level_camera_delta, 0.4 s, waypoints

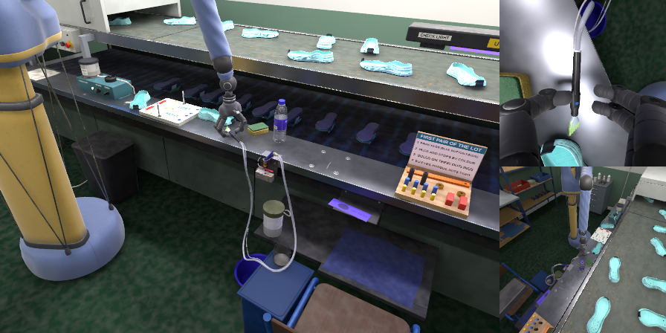R -83 786 1482, 4 100 3, -89 5 -46, 31, tips 0 -28 159, 15 26 160, -15 26 160. Base. Camera 1562, 0 55 83, 100 -1 0

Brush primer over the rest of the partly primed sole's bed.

R522519489502500495501t500500500i500500500m500500500 B500500500
